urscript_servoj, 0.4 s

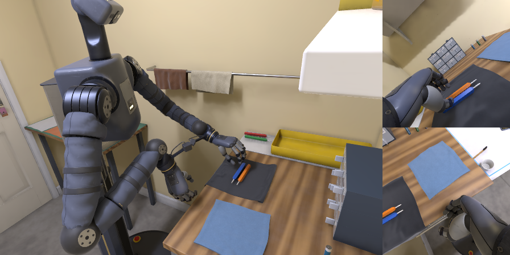R joints -7 38 -40 142 4 -95 151, 328 -138 190, 40 60 -70, 14 -79 -60, 30, tips 14 24 124, 21 69 125, 4 70 125, -13 70 122, -28 71 109. L joints 27 32 -62 106 -7 -32 48, 521 -3 193, 44 -30 -85, -67 52 -53, 25, tips 15 -27 124, 21 -67 126, 4 -67 125, -13 -67 122, -28 -69 109. Torso joints 830. Base. Camera 363 -815 768, -3 90 -44, 100 -1 -8
servoj([-0.1223, 0.6582, -0.6978, 2.4741, 0.0764, -1.6526, 2.6391]) # right
rq_move(175) # right
set_thumb([0.014, 0.024, 0.124]) # right
set_index([0.021, 0.069, 0.125]) # right
set_middle([0.004, 0.070, 0.125]) # right
set_ring([-0.013, 0.070, 0.122]) # right
set_little([-0.028, 0.071, 0.109]) # right
servoj([0.4685, 0.5562, -1.0819, 1.8483, -0.1232, -0.5531, 0.8346]) # left
rq_move(188) # left
set_thumb([0.015, -0.027, 0.124]) # left
set_index([0.021, -0.067, 0.126]) # left
set_middle([0.004, -0.067, 0.125]) # left
set_ring([-0.013, -0.067, 0.122]) # left
set_little([-0.028, -0.069, 0.109]) # left
set_torso([0.830])
set_base([0.000, 0.000, 0.0000])

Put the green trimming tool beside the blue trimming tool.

set_thumb([0.015, 0.025, 0.124]) # right
set_middle([0.004, 0.069, 0.125]) # right
set_ring([-0.012, 0.070, 0.122]) # right
servoj([0.5080, 0.5907, -1.1006, 1.8912, -0.0897, -0.5824, 0.8479]) # left
rq_move(187) # left
set_thumb([0.015, -0.026, 0.124]) # left
set_middle([0.004, -0.067, 0.126]) # left
set_ring([-0.013, -0.068, 0.122]) # left
set_base([0.000, 0.000, -0.0006])
